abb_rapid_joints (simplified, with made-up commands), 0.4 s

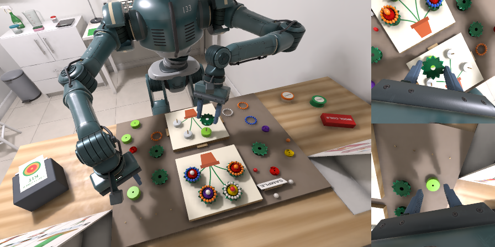R joints 81 26 -78 48 -101 90 -4, 620 -261 68, -1 1 -100, 41 -91 -1, 52. L joints 82 32 -84 112 -109 78 38, 453 37 111, 27 -24 -93, -66 -75 0, 54. Torso joints 367. Base. Camera 875 -102 568, -67 9 -74, 23 97 -9
T_ROB_R: MoveAbsJ [80.5,26.3,-77.7,47.7,-101.2,90.4,-3.9], v10, fine, tool0;
T_ROB_R: g_MoveTo 52.0;
T_ROB_L: MoveAbsJ [81.8,32.0,-83.9,111.6,-108.7,77.6,38.4], v10, fine, tool0;
T_ROB_L: g_MoveTo 54.3;
Set_torso [367.2];
Set_base [0.0,0.0,0.0];

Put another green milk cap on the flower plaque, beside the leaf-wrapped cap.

T_ROB_R: MoveAbsJ [79.9,26.2,-78.0,47.6,-101.6,89.5,-3.8], v10, fine, tool0;
T_ROB_L: MoveAbsJ [81.1,31.2,-84.4,110.1,-109.4,76.9,37.8], v20, fine, tool0;
T_ROB_L: g_MoveTo 53.9;
Set_base [-0.1,0.1,0.0];
